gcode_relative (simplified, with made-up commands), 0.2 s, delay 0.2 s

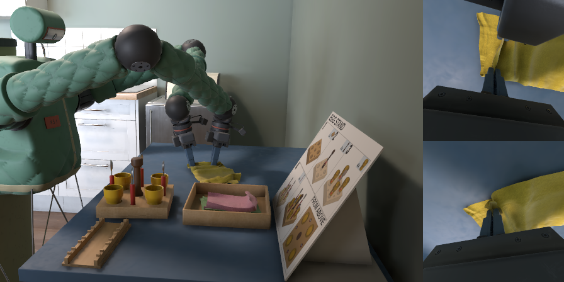R 697 124 17, -16 -11 -98, 48 -88 2, 2. L 624 88 21, 21 12 -97, 48 -88 0, 3. Base. Camera 994 -1276 419, -21 95 -22, 98 22 2

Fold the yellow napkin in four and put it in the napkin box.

T1 G91 G1 X-3.0 Y4.7 Z0.1 A0.4 B0.0 C0.0 S33.3
T2 G91 G1 X0.0 Y0.0 Z0.0 A0.0 B0.0 C0.0 S5.9
